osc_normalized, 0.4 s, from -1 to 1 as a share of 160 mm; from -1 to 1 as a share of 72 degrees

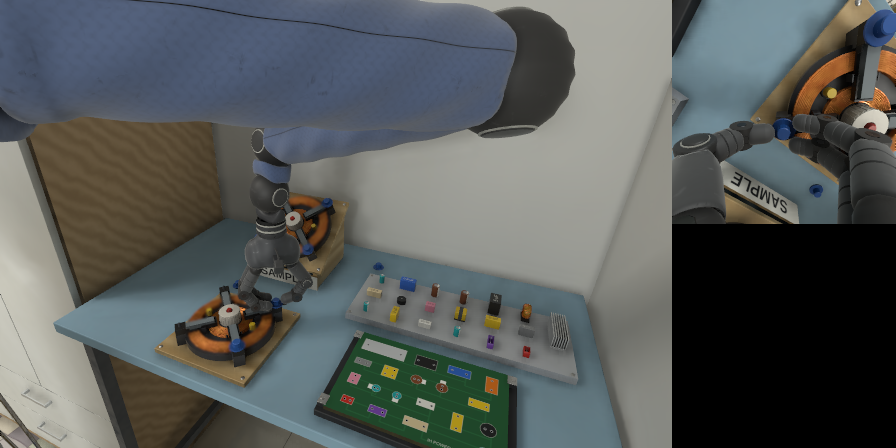R 595 -220 54, 0 1 -100, -73 68 1, 18, tips 0 -23 158, 15 19 160, -15 17 160. Base. Camera 87 -697 583, 76 48 -44, 54 -84 1

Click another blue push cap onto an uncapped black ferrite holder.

[-0.004, 0.001, 0.004, 0.000, 0.000, 0.000, 0.55, 0.000, -0.027, 0.000, 0.000, 0.038, -0.001, 0.000, 0.053, 0.000, 0.000, 0.000, 0.000]
